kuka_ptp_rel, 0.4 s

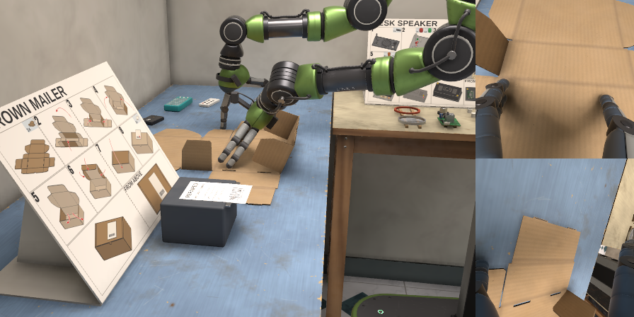R joints -2 23 65 0 -79 162, 545 -229 852, -49 -22 -85, -80 -28 53, 126, tips 0 -100 129, 12 99 132, -12 102 129. L joints -19 4 77 41 -46 72, 578 21 817, 58 0 -81, -5 -100 -4, 126, tips 0 78 144, 12 -75 146, -12 -80 144. Torso joints 722. Base. Camera 431 1221 1252, 10 -93 -35, -99 -11 -1

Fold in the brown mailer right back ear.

R: PTP_REL {A1 4.55, A2 -0.39, A3 0.41, A4 9.90, A5 0.00, A6 -5.30}
R: SET_thumb({thumb_x 0.0, thumb_y -1.7, thumb_z -1.8})
L: GRIP(121.0)
L: SET_thumb({thumb_x 0.0, thumb_y -7.3, thumb_z 3.1})
L: SET_index({index_x 0.0, index_y 5.0, index_z 2.3})
L: SET_middle({middle_x 0.0, middle_y 4.7, middle_z 2.2})
